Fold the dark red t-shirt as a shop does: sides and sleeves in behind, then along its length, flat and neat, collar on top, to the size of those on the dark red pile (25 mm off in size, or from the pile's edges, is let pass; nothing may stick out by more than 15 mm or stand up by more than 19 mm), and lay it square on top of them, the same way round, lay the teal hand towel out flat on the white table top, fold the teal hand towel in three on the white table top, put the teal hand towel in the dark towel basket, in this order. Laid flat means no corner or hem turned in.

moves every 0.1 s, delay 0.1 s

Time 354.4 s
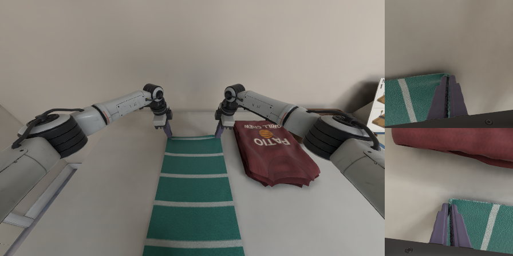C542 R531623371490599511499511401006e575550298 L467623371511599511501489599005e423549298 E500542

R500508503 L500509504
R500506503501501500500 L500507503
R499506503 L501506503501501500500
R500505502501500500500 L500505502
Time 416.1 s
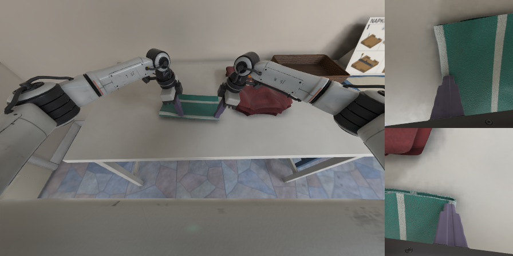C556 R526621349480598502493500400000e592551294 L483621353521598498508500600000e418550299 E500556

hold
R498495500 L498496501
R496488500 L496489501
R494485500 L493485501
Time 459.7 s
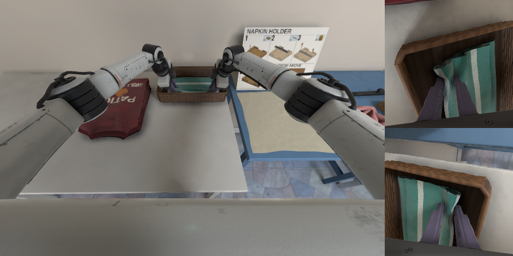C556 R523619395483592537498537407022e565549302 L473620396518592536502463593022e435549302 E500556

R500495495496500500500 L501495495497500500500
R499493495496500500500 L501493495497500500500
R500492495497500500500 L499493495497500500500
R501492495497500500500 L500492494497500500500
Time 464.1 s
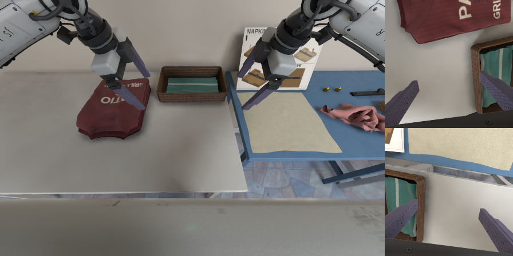C556 R542575340482596522499522402128e612533283 L454575340518596522500477597128e384533283 E500556

R507497482499499500500 L493497481
R503500494
R500501500
hold
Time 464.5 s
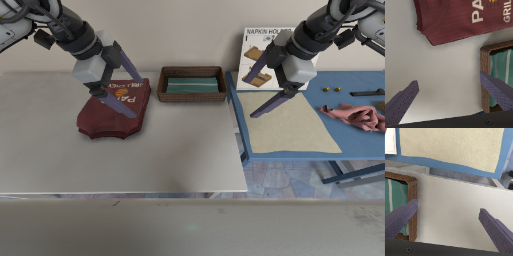C556 R546573332482596521500522402128e617533278 L450574331518596521500478598128e379533278 E500556

hold
hold
L500499500
hold
hold
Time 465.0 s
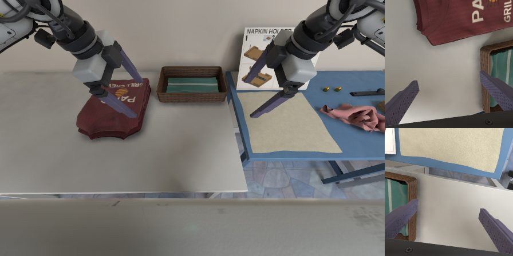C556 R546574332482596521500521402128e617533278 L451573331518596521500479598128e379533278 E500556

hold
hold
hold
hold
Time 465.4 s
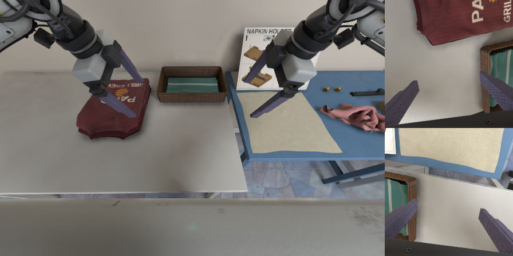C556 R546573332482596521500521402128e617533278 L451573331518596521500479598128e379533278 E500556

hold
hold
hold
hold
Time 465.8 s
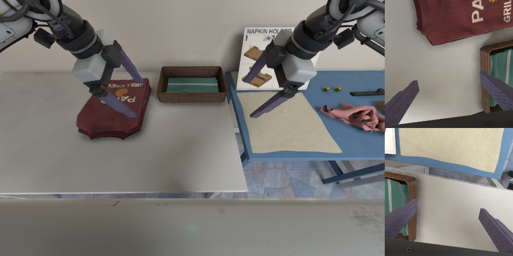C556 R546573332482596521500521402128e617533278 L451573331518596521500479598128e379533278 E500556

done
